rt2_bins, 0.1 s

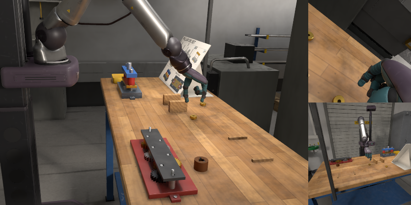R 610 -158 89, 0 0 -100, 100 -1 0, 31, tips 15 15 124, 15 78 125, 6 44 75, -10 40 66, -21 39 60. Base. Camera 181 -1253 447, 22 92 -31, 97 -22 4

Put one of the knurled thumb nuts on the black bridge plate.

0 128 128 126 128 128 128 173 128 128 128 128 128 128 128 128 128 128 128 128 128 128 128 128 128 128
